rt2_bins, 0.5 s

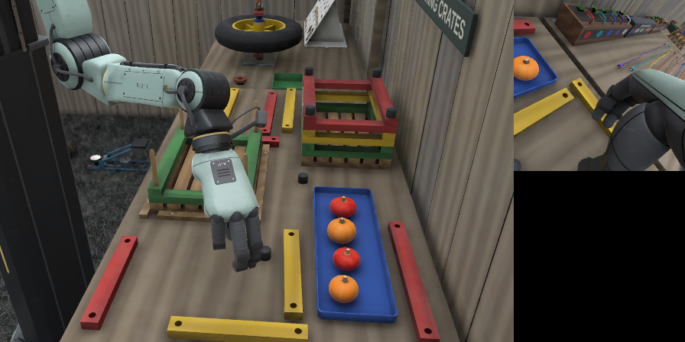R 606 -182 945, -1 1 -100, 68 -73 -1, 57, tips 19 18 149, 31 94 150, 8 94 150, -14 49 79. Base. Camera 909 -758 1483, -36 78 -52, 91 42 0

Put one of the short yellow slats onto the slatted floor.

0 156 65 103 128 128 66 130 128 128 128 128 128 128 128 128 128 128 128 128 128 128 128
